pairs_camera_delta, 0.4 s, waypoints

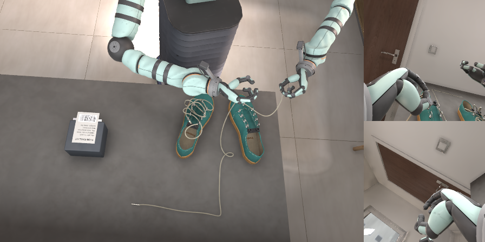R 224 -107 854, 92 -35 -16, 28 89 -36, 6, tips 15 26 91, 15 53 92, 5 36 62. L 334 -95 964, -89 44 14, -29 -77 57, 0, tips 14 -32 91, 16 -43 92, 5 -37 55. Base. Camera 1014, 6 -39 -92

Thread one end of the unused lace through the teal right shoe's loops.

R: position x=+6 y=-2 z=+1 grip=+1 thumb thumb_x=+0 thumb_y=-1 thumb_z=-1 index index_x=+0 index_y=+0 index_z=-1 middle middle_x=+0 middle_y=+0 middle_z=+0 | L: position x=-7 y=-18 z=-49 rotation rx=+0.1 ry=-15.6 rz=+5.9 thumb thumb_x=+1 thumb_y=-4 thumb_z=-2 index index_x=+0 index_y=+3 index_z=-2 middle middle_x=+0 middle_y=+0 middle_z=+0 | base forward=+0 left=+0 turn_left=+0.0
